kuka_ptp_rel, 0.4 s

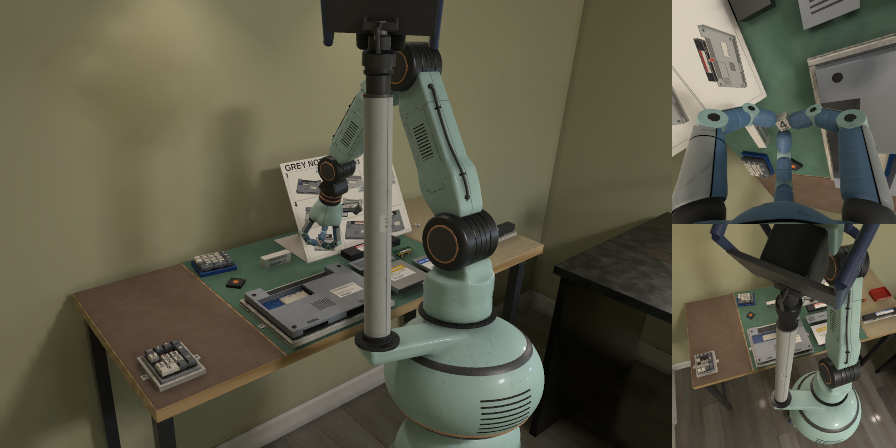R joints -21 17 124 -12 17 -119, 416 162 938, 25 8 -96, -85 50 -18, 16, tips 0 -18 133, 13 7 132, -14 8 133. Torso joints 283. Base. Camera -958 622 1617, 86 -32 -39, -33 -94 3

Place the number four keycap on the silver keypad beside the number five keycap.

PTP_REL {A1 -12.25, A2 -0.66, A3 2.28, A4 -5.09, A5 -0.15, A6 3.54}
GRIP(1.3)
